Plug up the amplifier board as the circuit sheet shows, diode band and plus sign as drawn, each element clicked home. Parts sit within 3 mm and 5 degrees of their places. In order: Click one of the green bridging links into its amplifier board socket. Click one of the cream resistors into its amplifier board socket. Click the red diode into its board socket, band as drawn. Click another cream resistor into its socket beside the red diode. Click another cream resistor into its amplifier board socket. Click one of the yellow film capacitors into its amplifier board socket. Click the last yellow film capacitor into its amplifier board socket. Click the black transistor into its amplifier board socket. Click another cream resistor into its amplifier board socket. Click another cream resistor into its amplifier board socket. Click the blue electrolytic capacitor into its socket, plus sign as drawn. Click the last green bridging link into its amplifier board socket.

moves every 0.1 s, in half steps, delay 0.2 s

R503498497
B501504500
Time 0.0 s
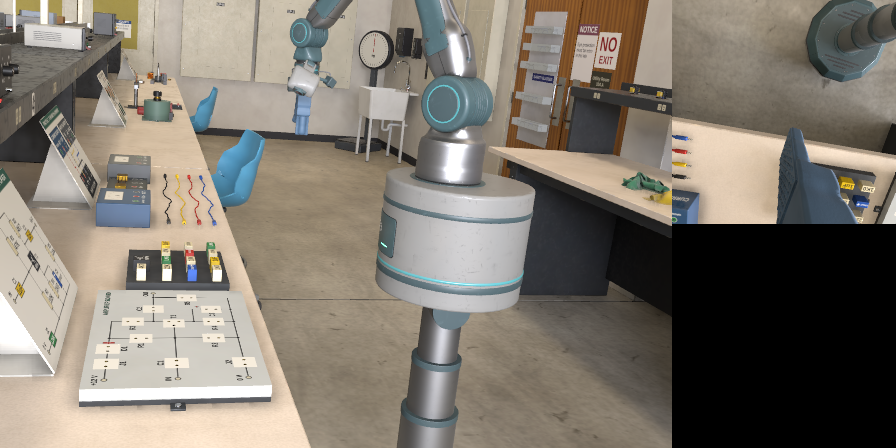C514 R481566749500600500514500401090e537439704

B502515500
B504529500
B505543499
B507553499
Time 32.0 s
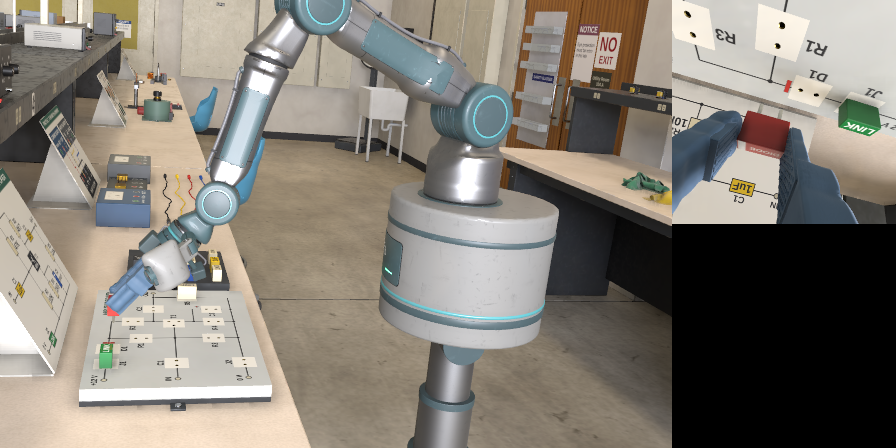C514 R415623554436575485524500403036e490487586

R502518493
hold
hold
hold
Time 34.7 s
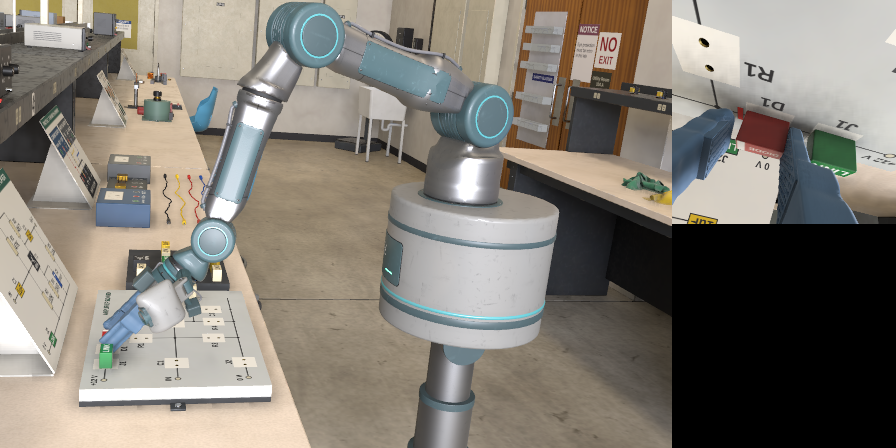C514 R415636548436575484524500403044e488500579

R503460500
R503442500
R502438506500504500500
R498450535500516500500
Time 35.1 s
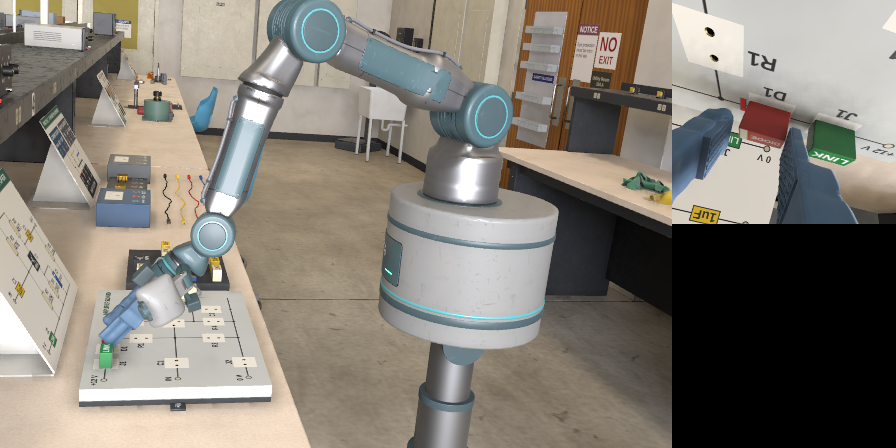C514 R415633548435575484524499403044e489497579

R494472570500528500486
R491486604500538500500
R492492624502542499500
R489492634502542499500
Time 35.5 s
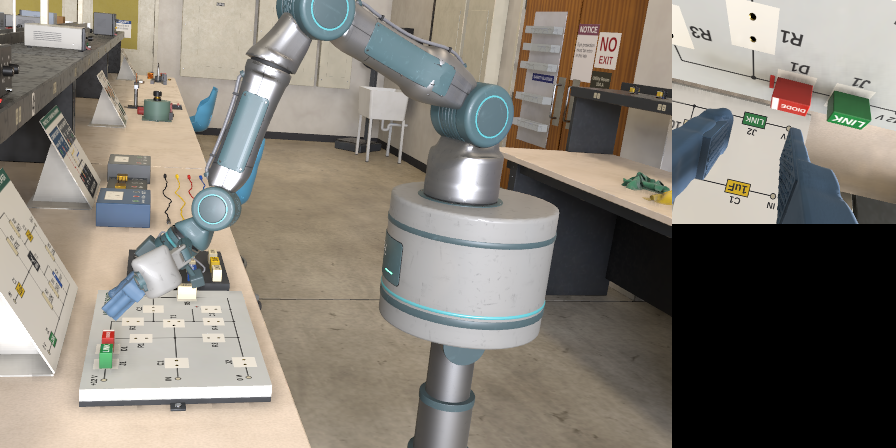C514 R414623555434575491513499401044e491489582

R490494638502542499500
R490496641500542500500
R492496640500542500500
R492498640502542499500
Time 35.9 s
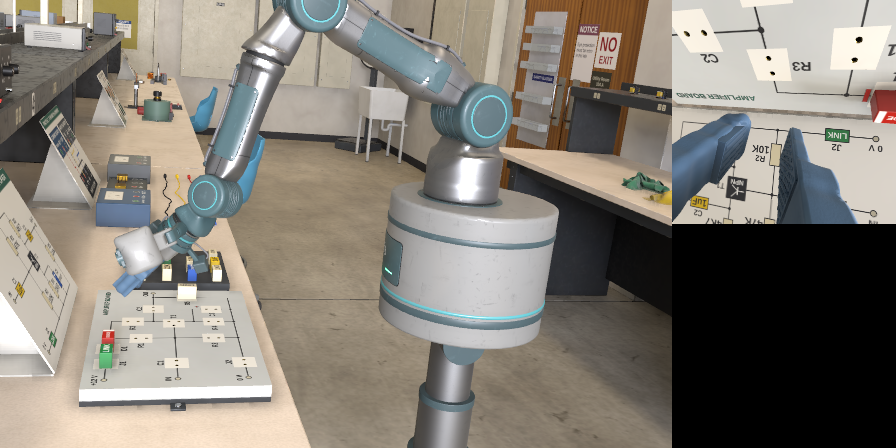C514 R412622582435575511483499401030e488486591

R490498638502542499500
R490500638503542500500
R493500639501542502500
R493502639500542500500
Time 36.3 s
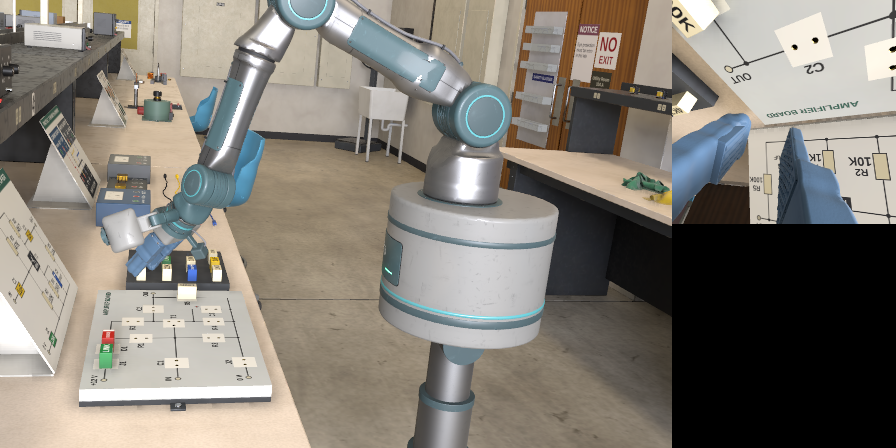C514 R410622607441576527458500409030e484486603

R493502639500542500500
R493504636502542499500
R493504636502542499500
R494506633500542500500
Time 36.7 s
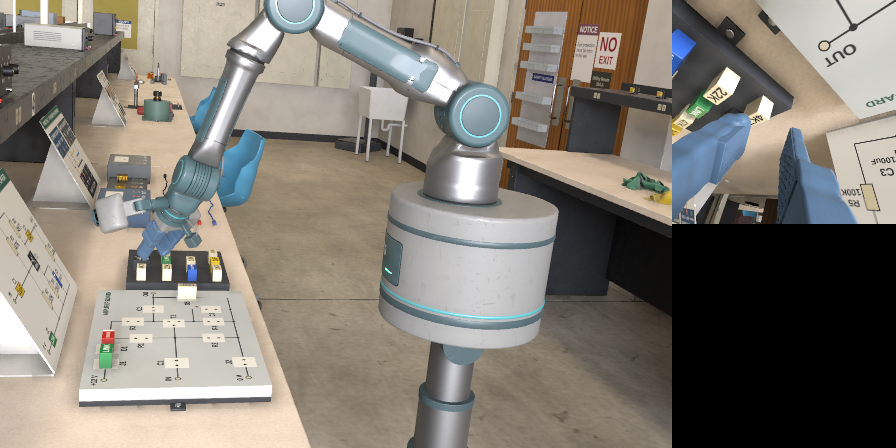C514 R407623640454576545430499429030e480488617

R494508630501542502500
R495510619501538502500
R497512602500536500500
R499516574502530499500
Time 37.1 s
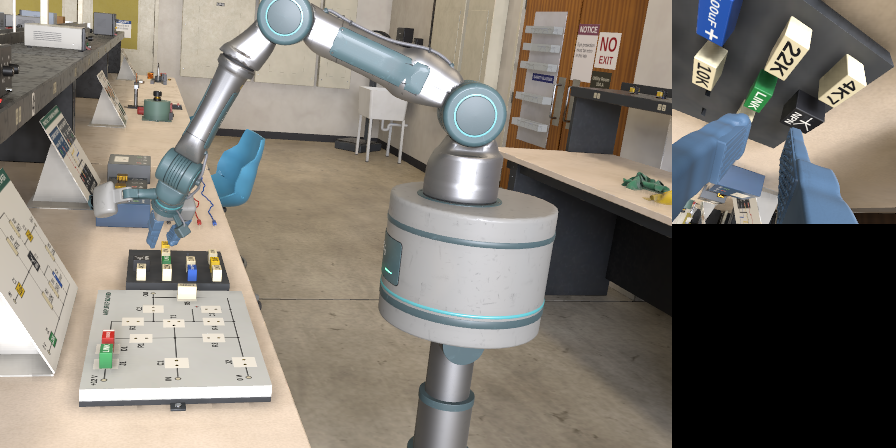C514 R406625669471577557411500454030e476495631

R500518547503522500500
R501510520501512502500
hold
hold
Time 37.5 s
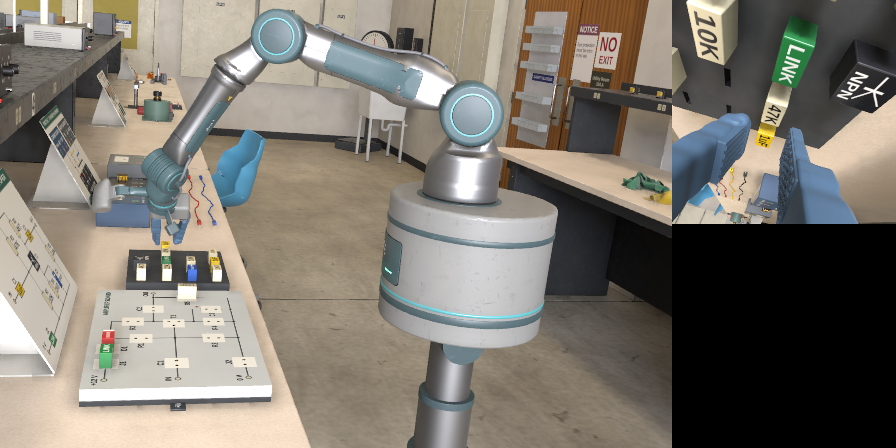C514 R405628685484577561404501474030e474504640

hold
R502508499501498502500
R503518500
R504528499503498500500
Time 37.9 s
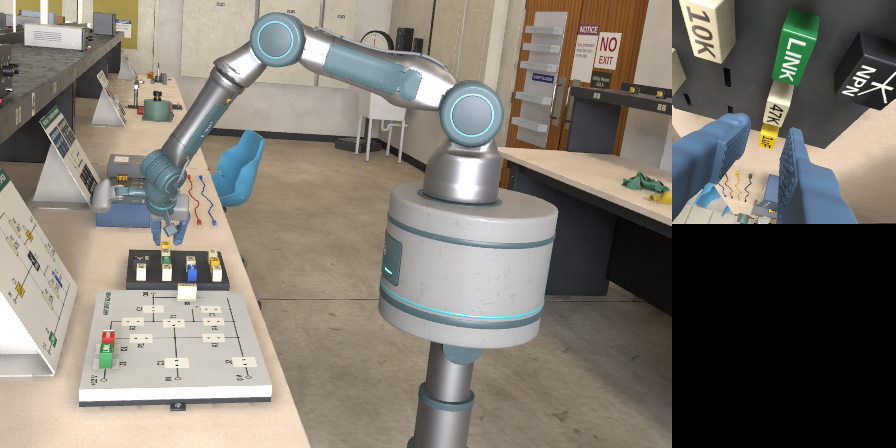C514 R405629686485577562403500477030e473505640

R504530499
R509528498
R510518499
R507510499
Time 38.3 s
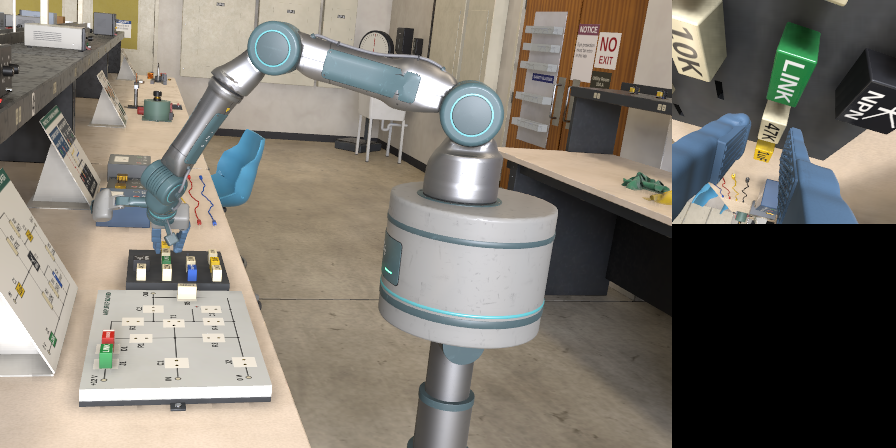C514 R405635687485576563403500476030e472510640

hold
hold
hold
R502496499498500501470
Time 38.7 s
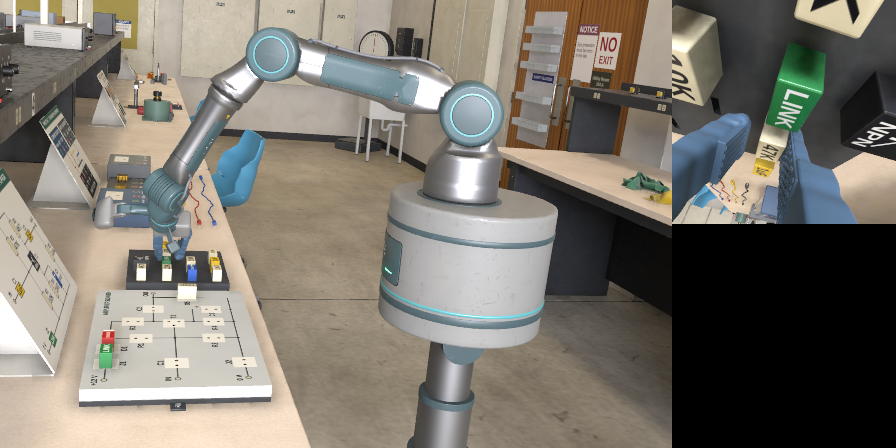C514 R406638687484576563403500476030e472512640

hold
R504496499
hold
hold
hold
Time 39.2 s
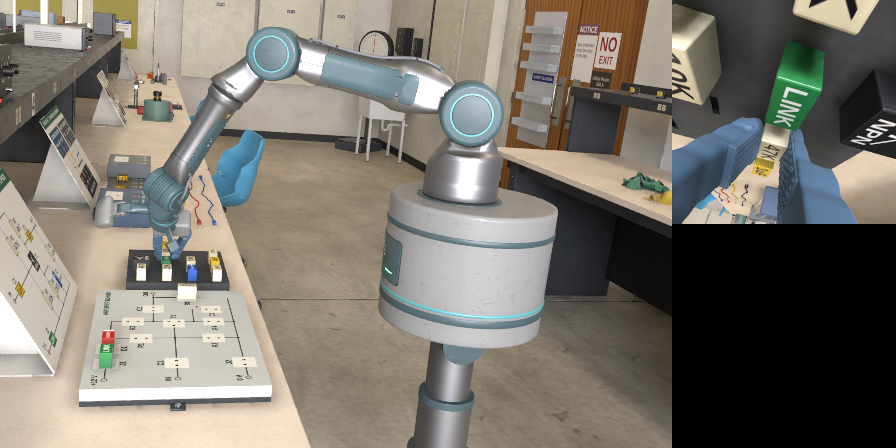C514 R406638687484576562403500476019e472511641

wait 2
R502480499
R502460499
R503442497
R505436493502498499500
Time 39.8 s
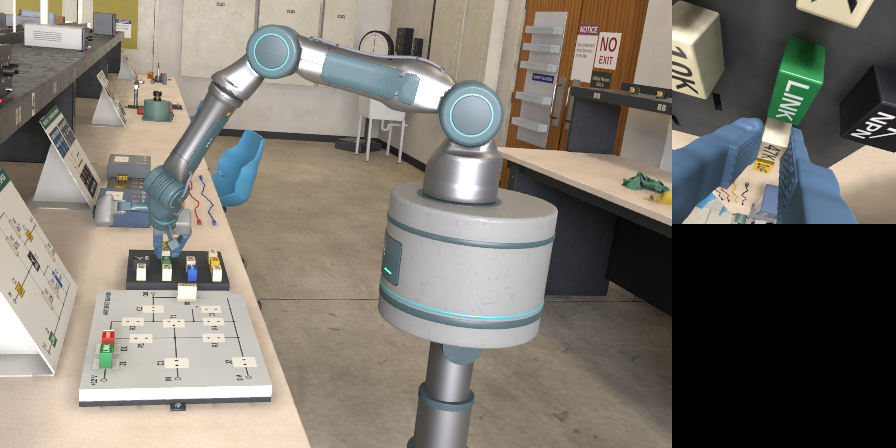C514 R406636687484576563403499476019e472510641

R507442468502486499500
R510456437500472500500
R516468403500462500500
R519476380500456500500
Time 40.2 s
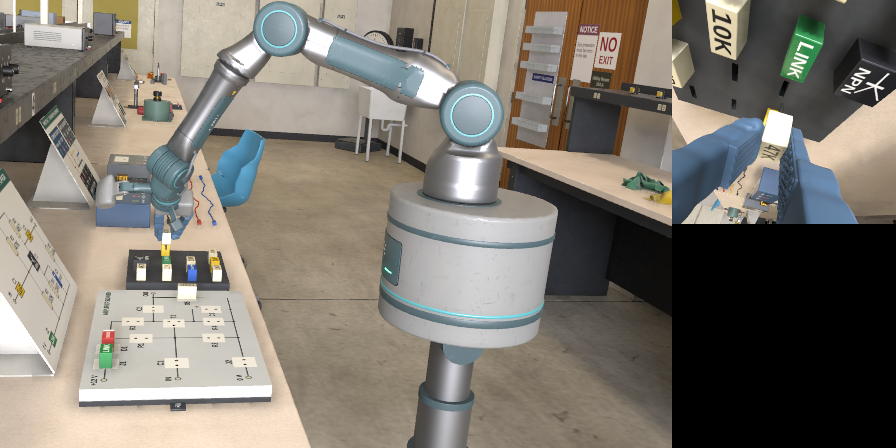C514 R406624683479576561405500468018e475499639

R522482367500452500500
R522488364499452498500
R522492361499454498500
R522494361499454498500
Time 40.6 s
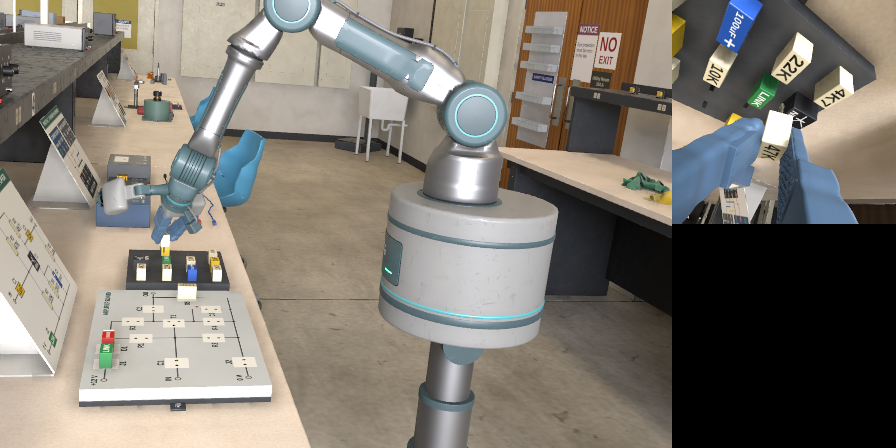C514 R410620657460576552421500439018e479487628

R522496361497454500500
R525498362497452500500
R524498360499452498500
R522500361499452498500
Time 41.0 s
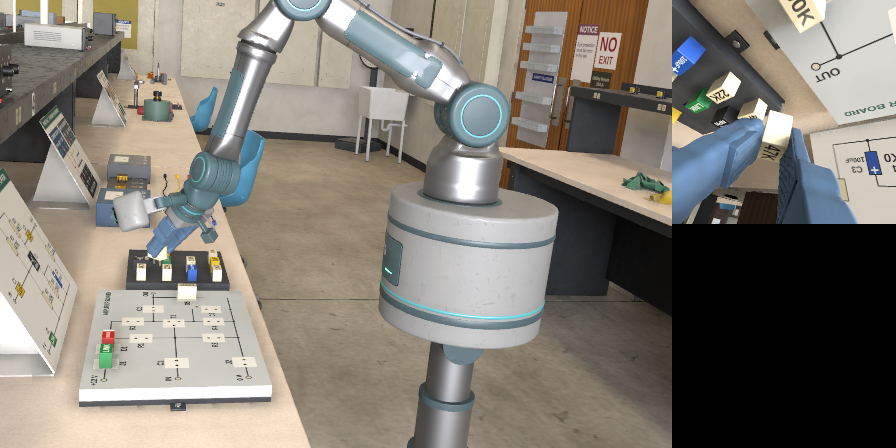C514 R414619628446576535446500416018e483482614

R522504361497452500500
R524506363497452500500
R525508362497450500500
R524510363497450500500
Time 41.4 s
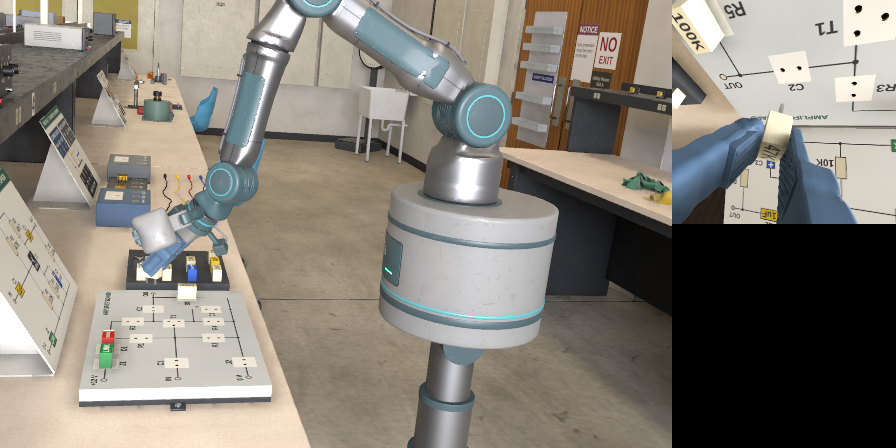C514 R419620598437577514478500402018e488480601

R521516378500452500500
R518522399500456500500
R511528436497468500500
R506532469497482500500
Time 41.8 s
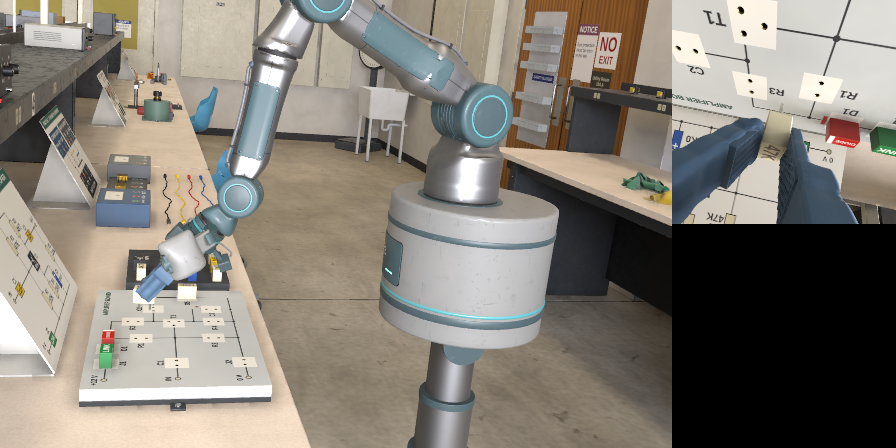C514 R424623571436577492513501401018e491482590

R502522493497492500500
R500506500
hold
hold
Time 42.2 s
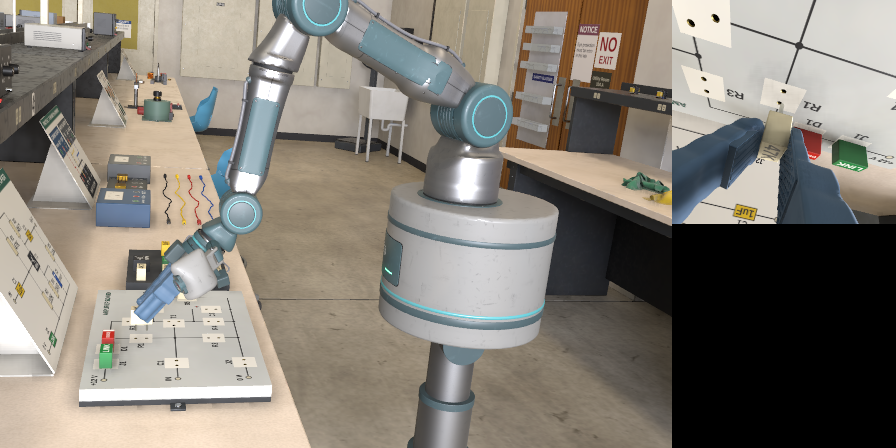C514 R425629564438577483525499403019e489488587

hold
hold
R501498504
R501498507
hold
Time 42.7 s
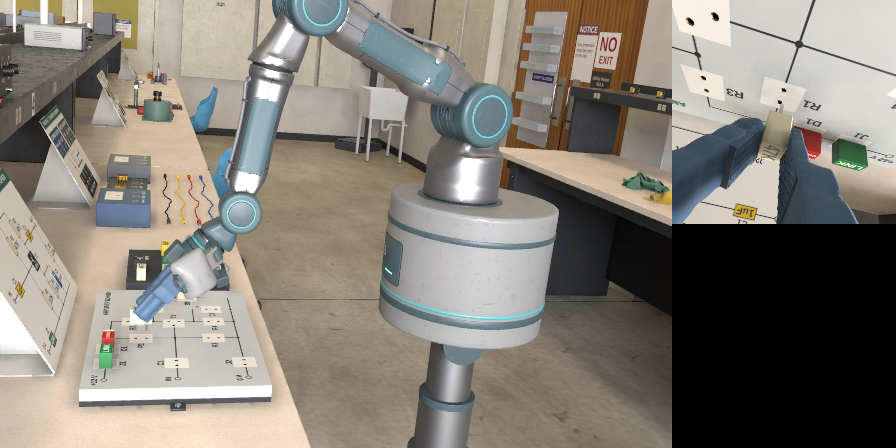C514 R425628564438577483525499403019e489488587

R501496504
hold
hold
R503508503498500501500
R503518503
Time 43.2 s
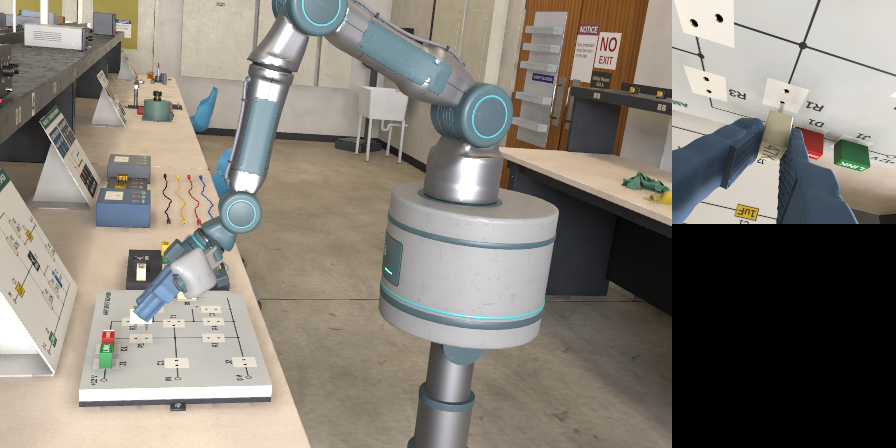C514 R425628565438577483525499403019e489488588

R503522503498502501500
R503520503
R504518502498500501500
R503522503
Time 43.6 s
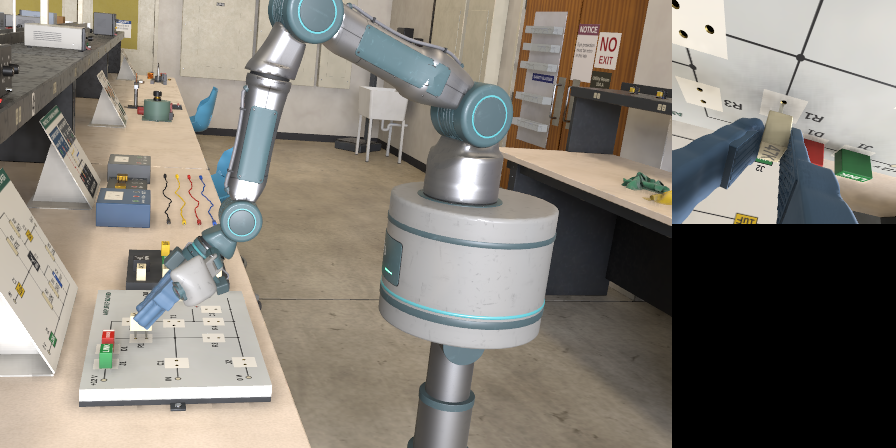C514 R425633565438576483524498403019e488491587

R503526503
R501522502
R503520503
hold
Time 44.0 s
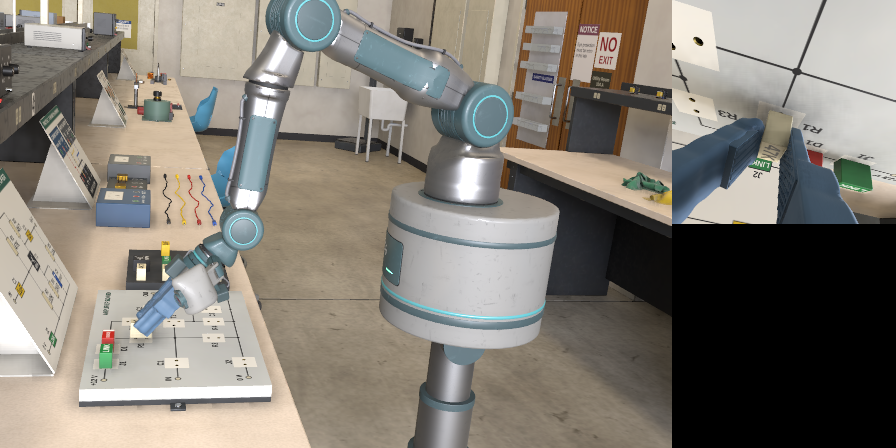C514 R425635564437575482525498403018e486494587

R503510503
hold
R503508503
R503504503
R503498503500500497511
R503496503
hold
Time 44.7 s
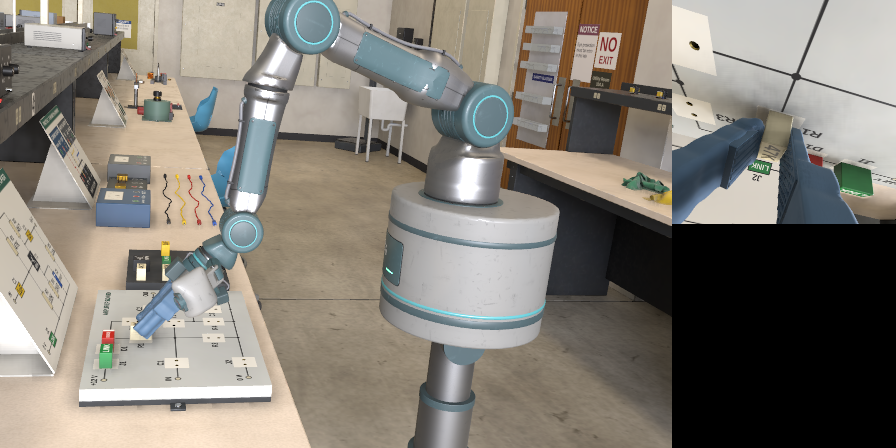C514 R425636564437576483525498403018e486495587

hold
R503492503
R503478500
R503460500
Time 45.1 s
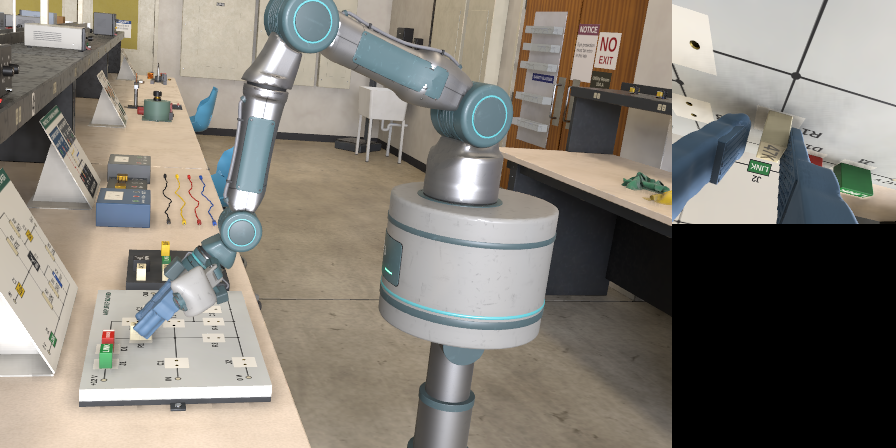C514 R425636564438576483525498403030e486495587

R503444500
R501438507500504500500
R490450535500522500500
R478472568500540500500
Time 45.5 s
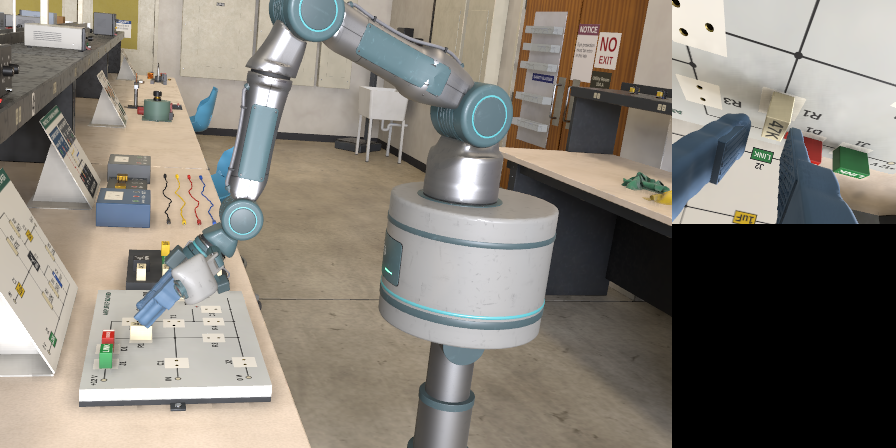C514 R425629564438576483525498403030e488488588

R469486597500552500500
R464490616501558502500
R465494626501560502500
R463496630503560500500
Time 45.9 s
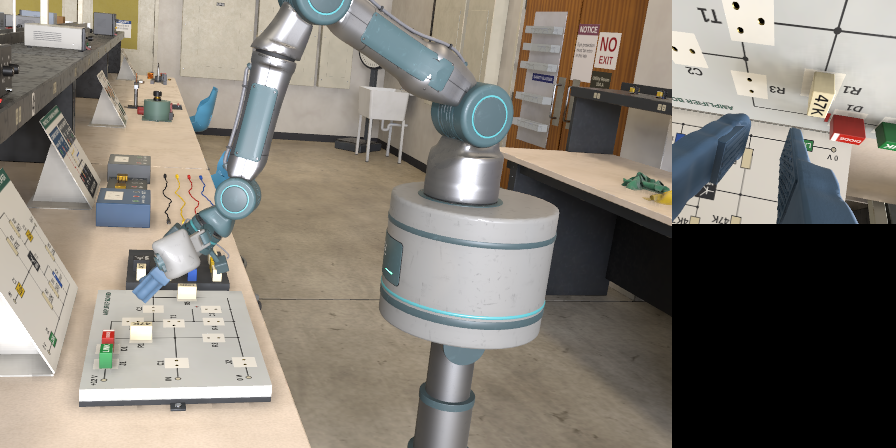C514 R421622576436576498500498400030e490483591

R463498630502562499500
R463500630502562499500
R466502630503560500500
R466504630503560500500
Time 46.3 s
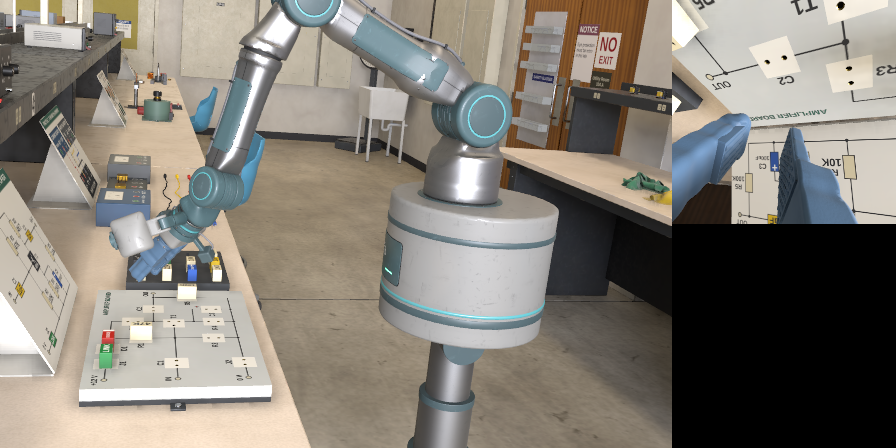C514 R413622603441577526458498409030e486485599

R466508628503560500500
R466510625503560500500
R471514615500556500500
R477518600500552500500
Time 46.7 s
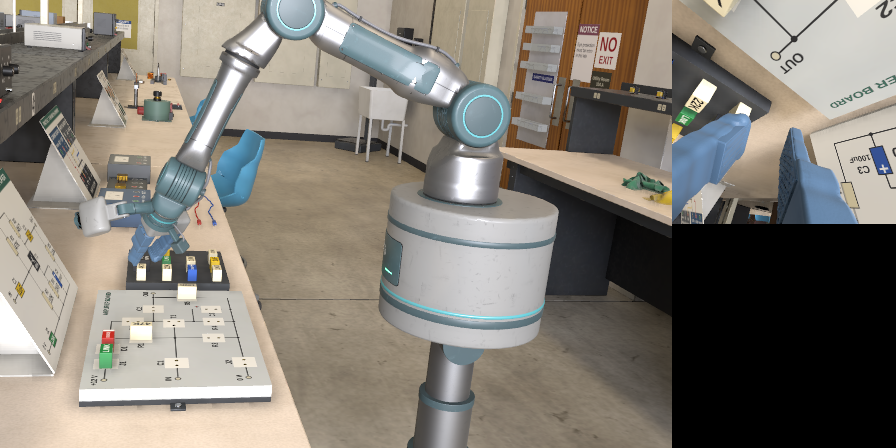C514 R405623630459577549423500436030e479492609

R485520575503542500500
R490522547503530500500
R498514523501516502500
hold
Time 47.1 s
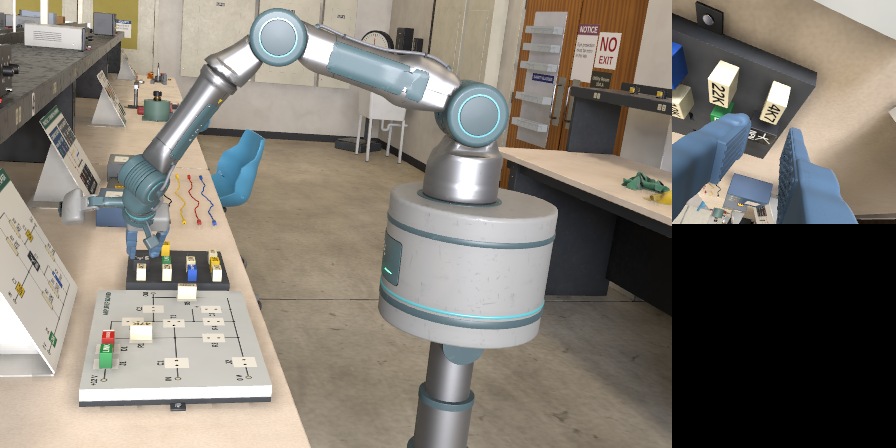C514 R399627650481577561405500469030e473505618

R503496500501500502500
hold
R502500499
R504508499
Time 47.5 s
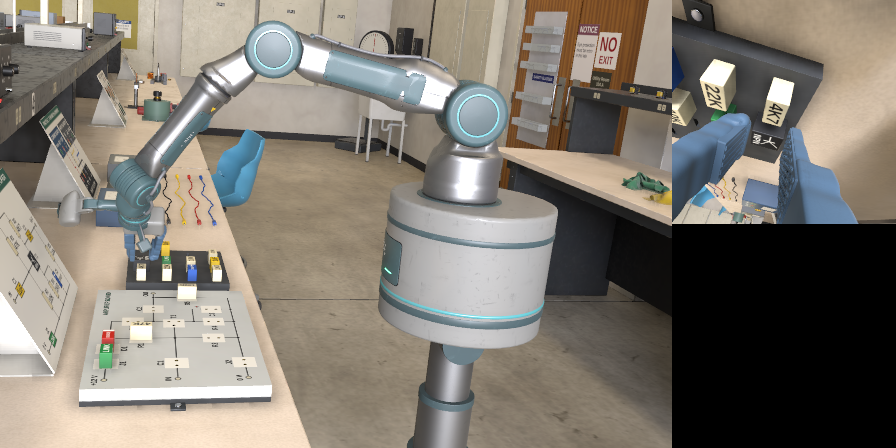C514 R399629653485577562403500476030e472509620

R506516498501500502500
R506526498
R506532501
R507528502
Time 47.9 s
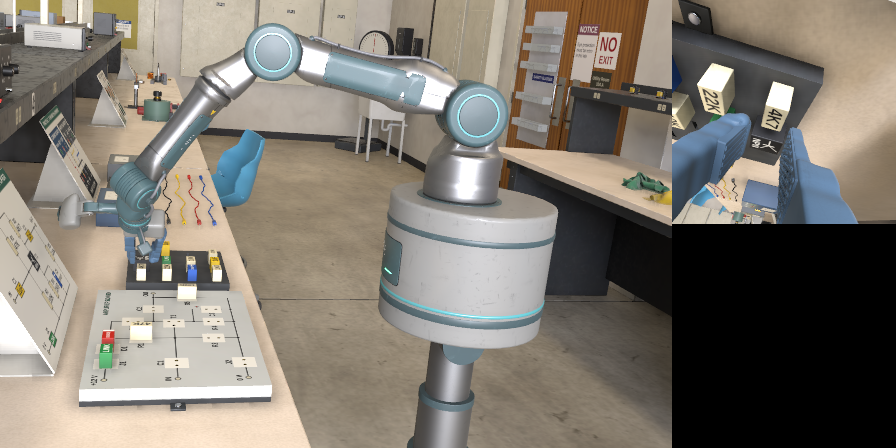C514 R399631653485576563403500476030e472510620

R507518502
R507510499
hold
R503498500
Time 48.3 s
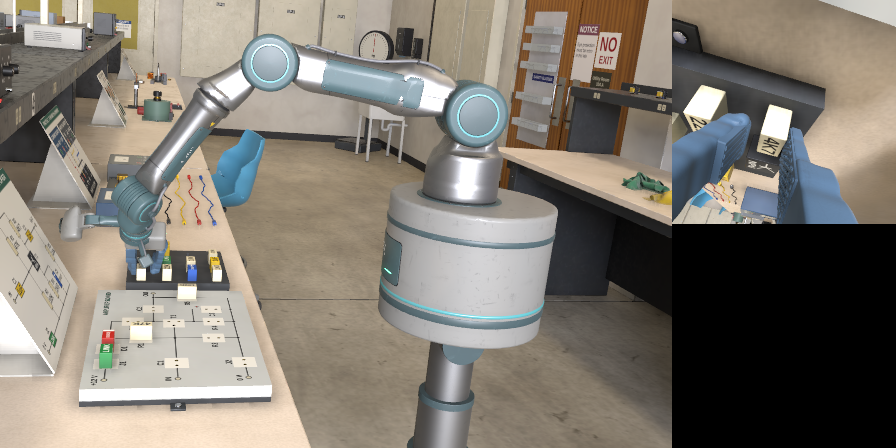C514 R400638653485576563403500476030e471515619

R503498500500500500470
hold
R503496500
hold
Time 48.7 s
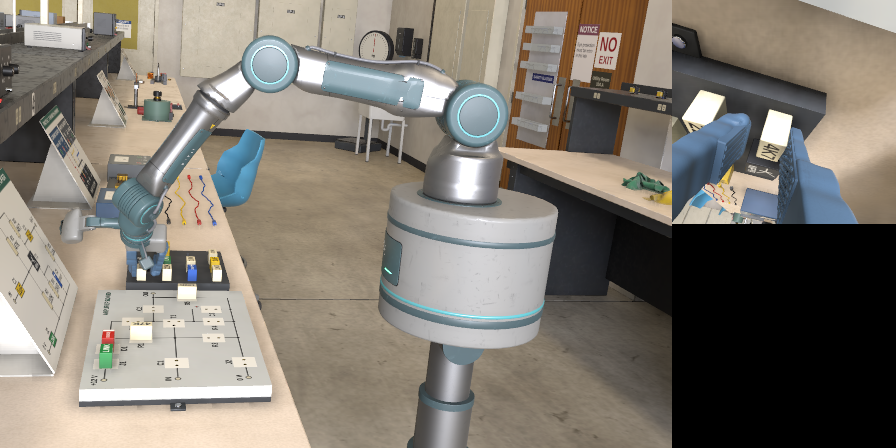C514 R400638653485576563403500476028e471516619

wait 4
R504498499
hold
R503496497
hold
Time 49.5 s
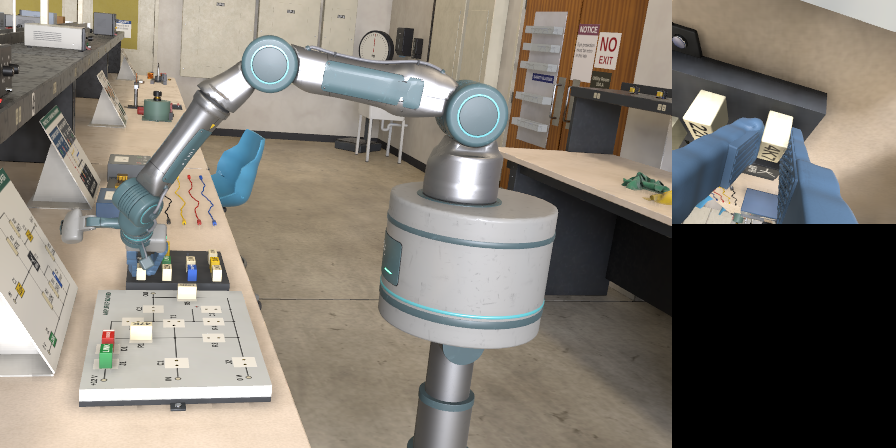C514 R400638653485576563403500476018e471516619

hold
R503480500
R503460500
R503442500
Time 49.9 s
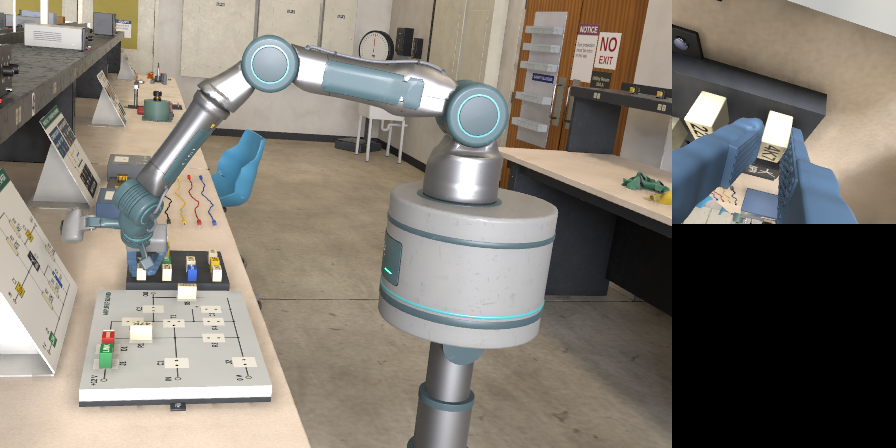C514 R400638653485576563403500476018e471515619

R505436496500496500500
R507440474500480500500
R512452446500460500500
R518466422500448500500
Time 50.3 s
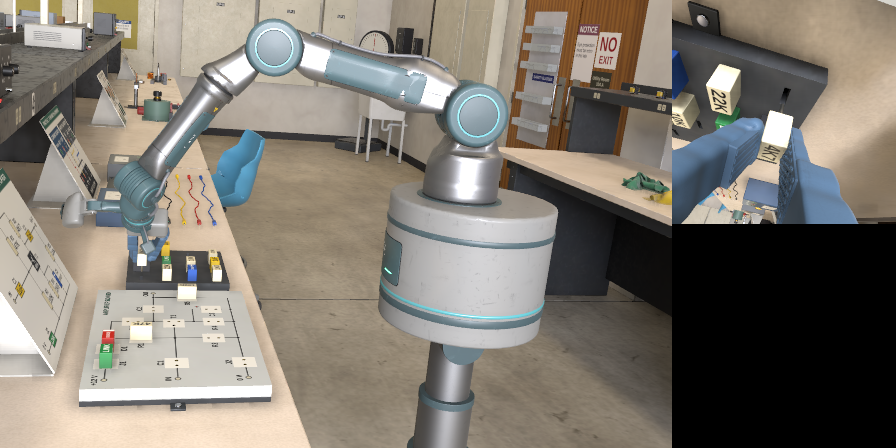C514 R400628653483576563403500475018e473506619

R522476408500442500500
R523484403500442500500
R524490401499440498500
R526494400499440498500
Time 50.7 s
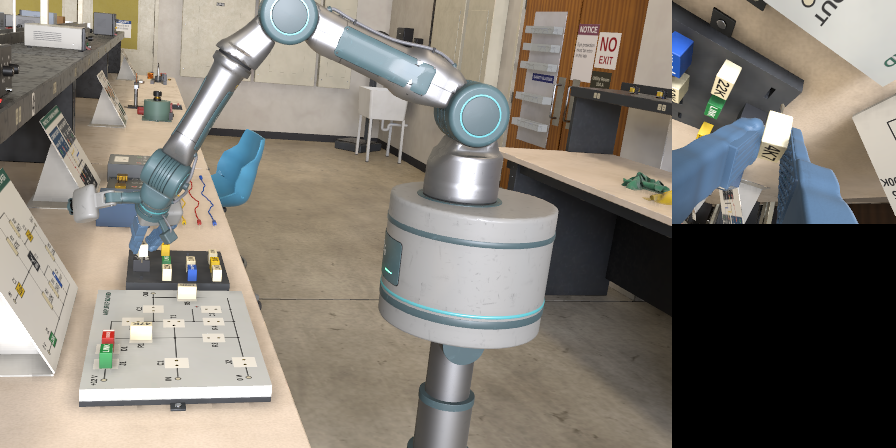C514 R403620638462576553418499442018e479491613

R526496400499440498500
R526500400499440498500
R527502402499440498500
R526506403497440500500
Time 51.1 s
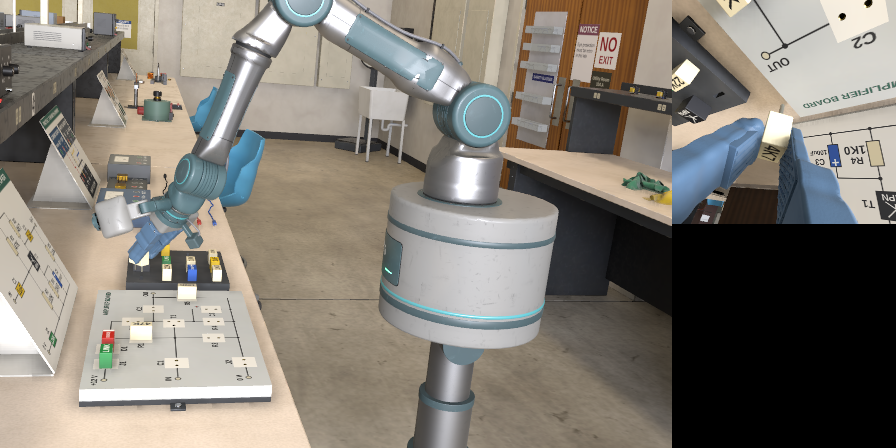C514 R408619616443576532451500413018e484484606

R526508406497440500500
R524516410497440500500
R521524420497444500500
R516532447497458500500
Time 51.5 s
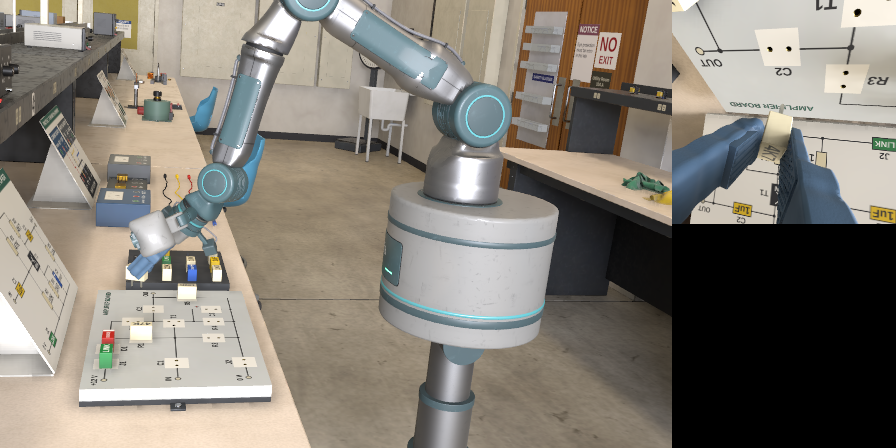C514 R414621595436576505493500400018e486482603

R508534475497476500500
R501522494498490501500
hold
R500496503500500500500
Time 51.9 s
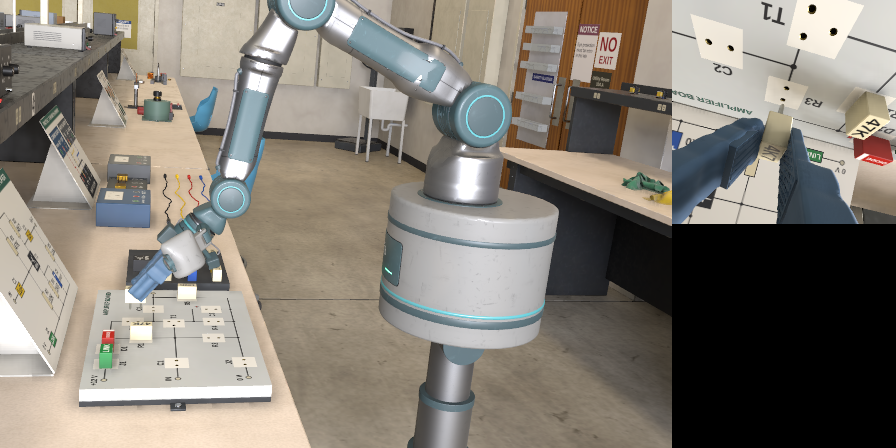C514 R417627583438577484524499403018e484487602

hold
hold
hold
R501498502
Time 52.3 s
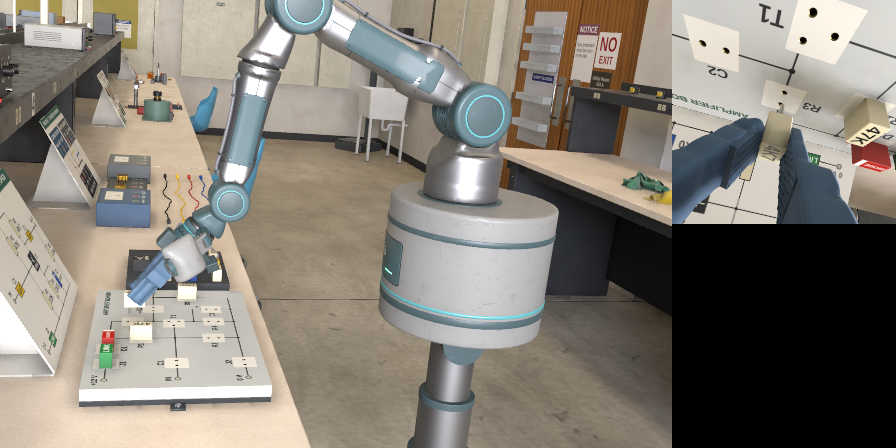C514 R417628583438577483525499403018e483487602

R501498502
R500498503
hold
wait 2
R504508502498500501500
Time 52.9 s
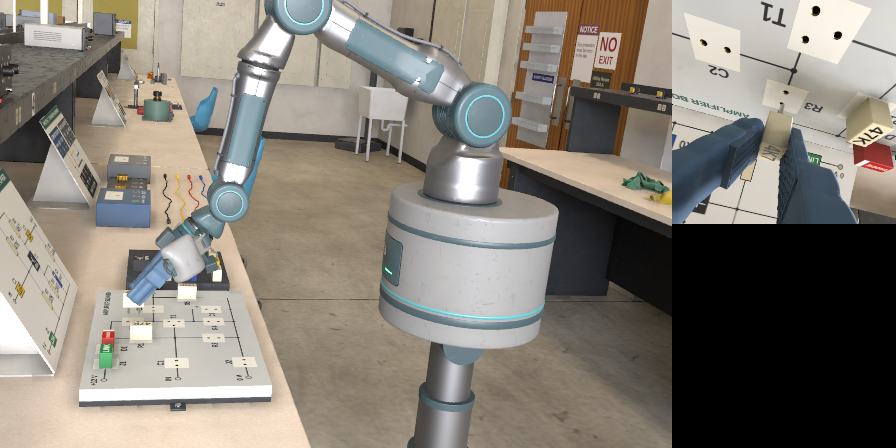C514 R417628583438577483525499403018e483488602

R504518502
R503522503498500501500
R501520502
R501518502
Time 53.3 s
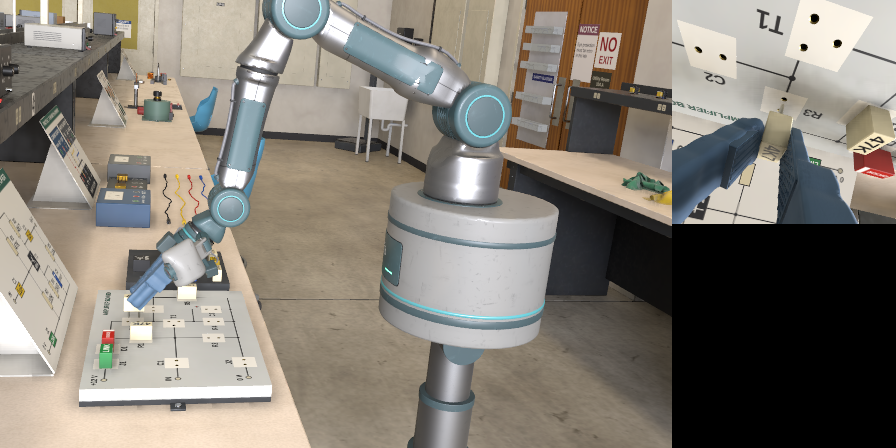C514 R417631583438576483525498403018e482490602

R504522502
R504524502
R504524502
hold
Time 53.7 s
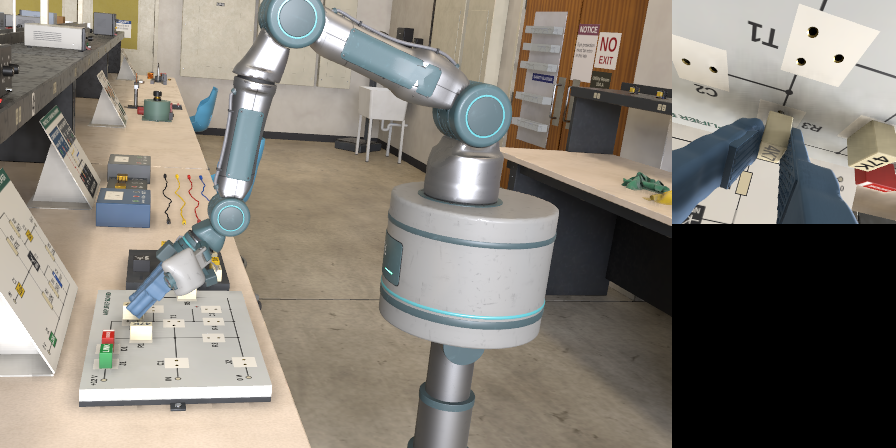C514 R417635583437576482525498403018e480494602

hold
hold
R504504502
R504498502499502498511
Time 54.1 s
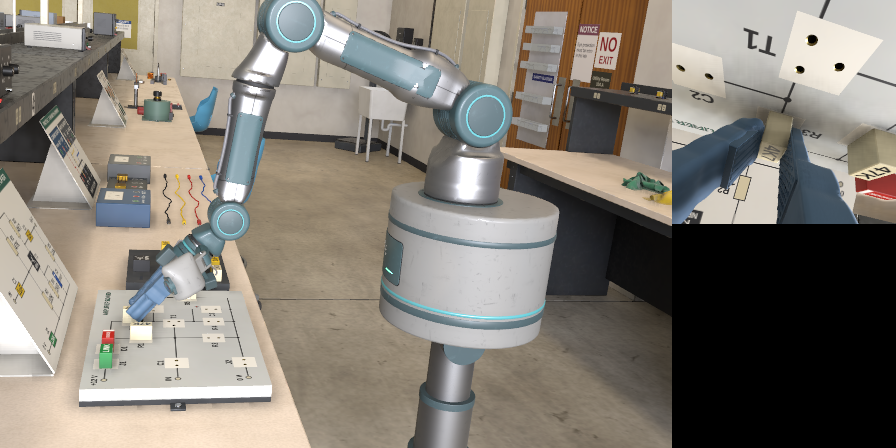C514 R417636583437576483525499403018e480496602

R505496503
hold
hold
R503494503
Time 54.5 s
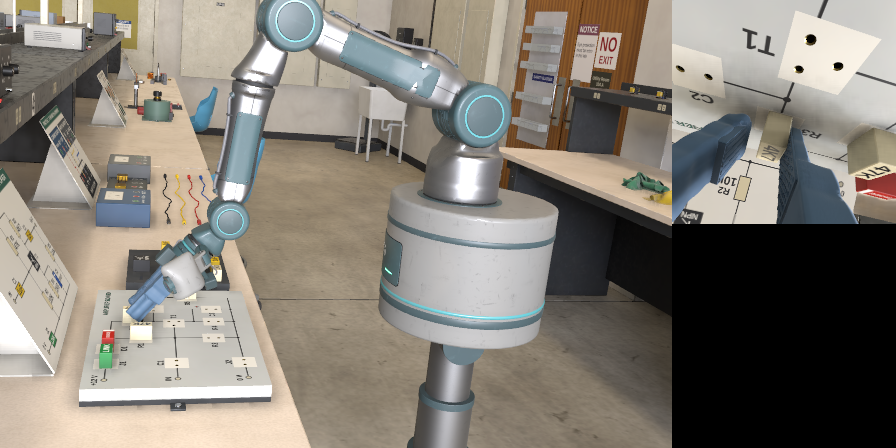C514 R417636583437576483525498403030e480495602

R503480500
R502460499
R502442499
R501438504
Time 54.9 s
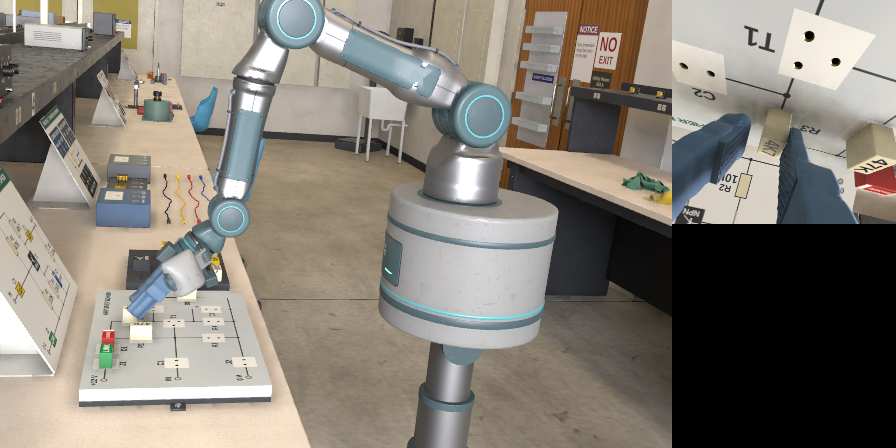C514 R417634583437576483524498403030e480494602

R497452531
R494472562500500500514
R492486593
R490490613
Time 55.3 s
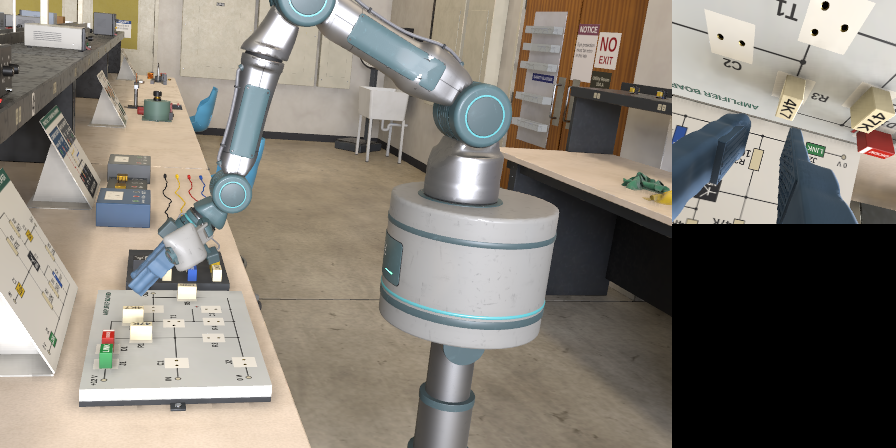C514 R417624587437576483524498403030e484484605

R489492624501500502500
R489494627
R489496627
R489496627
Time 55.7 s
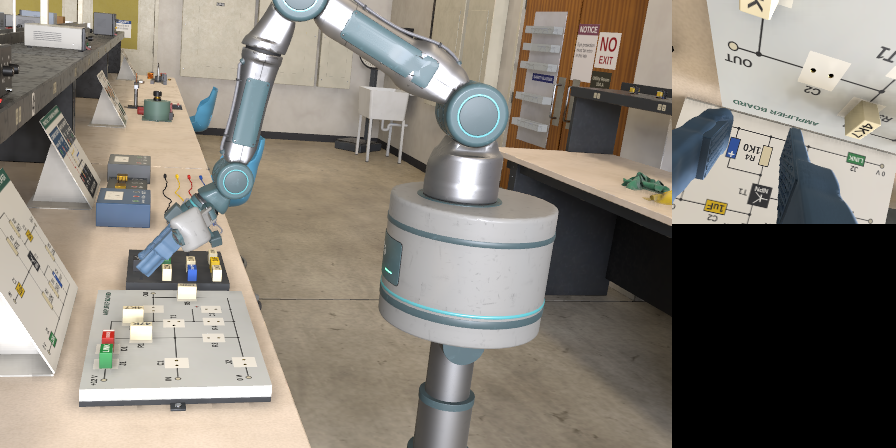C514 R414622607437576483525498403044e482482621

R490498625
R490500625501502502500
R490500625
R489502624
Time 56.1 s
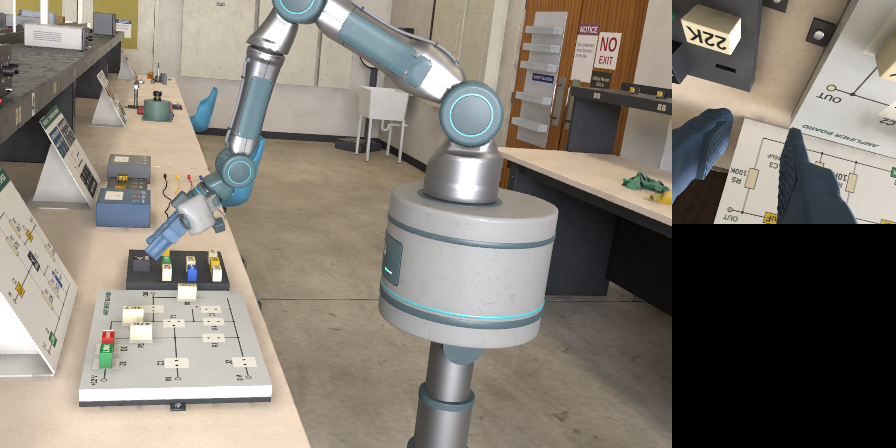C514 R411622637437575483525498403044e482483642

R489502624
R489504624
R489506624503502500500
R491510620
